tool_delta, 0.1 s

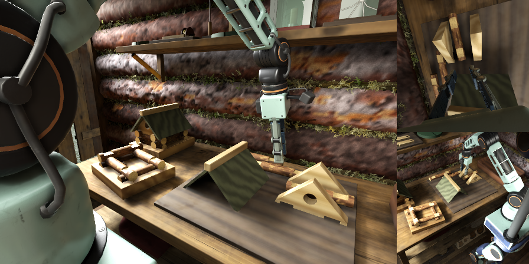R 239 245 591, 20 98 8, -46 17 -87, 39. Base. Camera 391, 0 29 96, 100 1 0

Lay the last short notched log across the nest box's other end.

R542500522500501504500 B500500500
